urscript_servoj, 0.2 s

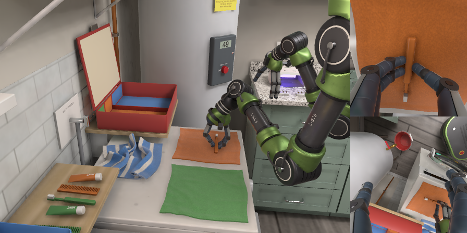R joints -7 7 141 -23 -100 -157, 483 -215 193, 21 1 -98, -87 47 -18, 126, tips 0 -75 146, 12 74 147, -12 74 147. L joints -26 8 108 -35 -93 -127, 509 78 21, 0 0 -100, 81 58 0, 10, tips 0 14 145, 12 -13 146, -12 -13 146. Torso joints 605. Base. Camera -85 963 628, 62 -67 -42, -73 -68 1
servoj([-0.1243, 0.1162, 2.4657, -0.3933, -1.7493, -2.7339]) # right
rq_move(0) # right
set_thumb([0.000, -0.075, 0.146]) # right
set_index([0.012, 0.074, 0.147]) # right
set_middle([-0.012, 0.074, 0.147]) # right
servoj([-0.4609, 0.1342, 1.8846, -0.6039, -1.6280, -2.2173]) # left
rq_move(235) # left
set_thumb([0.000, 0.014, 0.145]) # left
set_index([0.012, -0.013, 0.146]) # left
set_middle([-0.012, -0.013, 0.146]) # left
set_torso([0.605])
set_base([0.000, 0.000, 0.0000])

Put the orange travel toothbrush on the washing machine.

servoj([-0.4611, 0.1338, 1.8863, -0.6041, -1.6288, -2.2176]) # left
rq_move(214) # left
set_thumb([0.000, 0.020, 0.145]) # left
set_index([0.012, -0.019, 0.146]) # left
set_middle([-0.012, -0.019, 0.146]) # left
set_base([0.000, 0.000, 0.0001])
